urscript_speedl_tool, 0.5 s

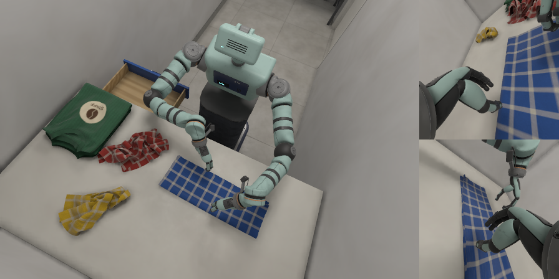R 85 984 372, 7 99 -9, 37 -11 -92, 35, tips 13 16 104, 18 63 105, 4 63 105. L 146 989 186, -1 100 5, 96 0 27, 35, tips 13 -15 105, 18 -63 105, 3 -64 105. Base. Camera 1898, 9 89 45, 99 -10 0

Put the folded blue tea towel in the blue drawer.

speedl(in_tool([0.079, 0.120, 0.094, 0.19, -0.02, -0.44]), a=5) # right
rq_move(144) # right
set_thumb([0.000, 0.000, 0.000]) # right
set_index([0.000, 0.000, 0.000]) # right
set_middle([0.000, 0.000, 0.000]) # right
speedl(in_tool([0.029, -0.073, 0.070, -0.01, -0.07, 0.52]), a=5) # left
rq_move(143) # left
set_thumb([0.000, 0.000, 0.000]) # left
set_index([0.000, 0.000, 0.000]) # left
set_middle([0.000, 0.000, 0.000]) # left
set_base([0.000, 0.000, 0.000])
